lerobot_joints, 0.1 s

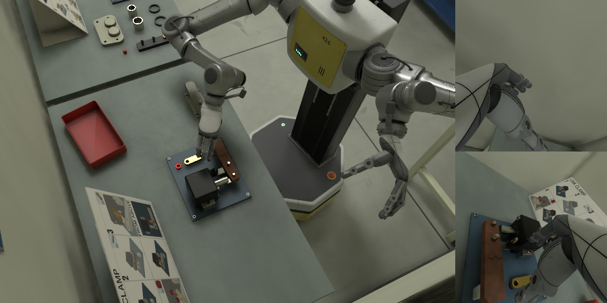R joints 56 38 -62 130 33 -78 49, 557 12 125, 16 1 -99, 71 69 13, 94, tips 10 -4 134, 24 105 137, 7 107 135, -12 105 131. L joints 91 122 -56 136 -112 91 -23, 448 479 442, 89 2 -45, 10 -98 15, 104, tips 9 10 133, 25 -112 135, 6 -113 135, -11 -113 131. Torso joints 717. Base. Camera 934 567 1282, -31 -38 -87, -80 60 3
{"right_j1.pos": 56.0, "right_j2.pos": 38.2, "right_j3.pos": -61.6, "right_j4.pos": 129.5, "right_j5.pos": 32.9, "right_j6.pos": -78.0, "right_j7.pos": 49.0, "right_grip.pos": 91, "right_thumb_x.pos": 9.7, "right_thumb_y.pos": -4.0, "right_thumb_z.pos": 133.8, "right_index_x.pos": 24.5, "right_index_y.pos": 105.3, "right_index_z.pos": 136.9, "right_middle_x.pos": 6.6, "right_middle_y.pos": 106.9, "right_middle_z.pos": 135.3, "right_ring_x.pos": -11.5, "right_ring_y.pos": 104.9, "right_ring_z.pos": 131.1, "left_j1.pos": 90.6, "left_j2.pos": 121.6, "left_j3.pos": -55.9, "left_j4.pos": 136.3, "left_j5.pos": -112.4, "left_j6.pos": 90.5, "left_j7.pos": -23.0, "left_grip.pos": 100, "left_thumb_x.pos": 8.8, "left_thumb_y.pos": 9.9, "left_thumb_z.pos": 133.1, "left_index_x.pos": 24.9, "left_index_y.pos": -112.5, "left_index_z.pos": 134.8, "left_middle_x.pos": 6.5, "left_middle_y.pos": -112.5, "left_middle_z.pos": 135.3, "left_ring_x.pos": -11.4, "left_ring_y.pos": -113.2, "left_ring_z.pos": 131.3, "t1.pos": 716.8, "forward.pos": 0.0, "left.pos": 0.0, "turn_left.pos": 0.0}

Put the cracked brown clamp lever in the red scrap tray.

{"right_j1.pos": 54.7, "right_j2.pos": 35.9, "right_j3.pos": -61.2, "right_j4.pos": 129.8, "right_j5.pos": 29.6, "right_j6.pos": -81.8, "right_j7.pos": 55.0, "right_grip.pos": 75, "right_thumb_x.pos": 11.7, "right_thumb_y.pos": 6.0, "right_thumb_z.pos": 133.8, "right_index_x.pos": 24.6, "right_index_y.pos": 100.6, "right_index_z.pos": 135.6, "right_middle_x.pos": 6.6, "right_middle_y.pos": 95.8, "right_middle_z.pos": 135.3, "right_ring_x.pos": -11.5, "right_ring_y.pos": 94.4, "right_ring_z.pos": 131.2, "left_j1.pos": 90.6, "left_j2.pos": 121.6, "left_j3.pos": -56.0, "left_j4.pos": 136.3, "left_j5.pos": -112.4, "left_j6.pos": 90.5, "left_j7.pos": -23.0, "left_grip.pos": 100, "left_thumb_x.pos": 8.8, "left_thumb_y.pos": 9.9, "left_thumb_z.pos": 133.1, "left_index_x.pos": 24.9, "left_index_y.pos": -112.5, "left_index_z.pos": 134.8, "left_middle_x.pos": 6.5, "left_middle_y.pos": -112.5, "left_middle_z.pos": 135.3, "left_ring_x.pos": -11.4, "left_ring_y.pos": -113.2, "left_ring_z.pos": 131.3, "t1.pos": 716.8, "forward.pos": 0.0, "left.pos": 0.2, "turn_left.pos": 0.0}
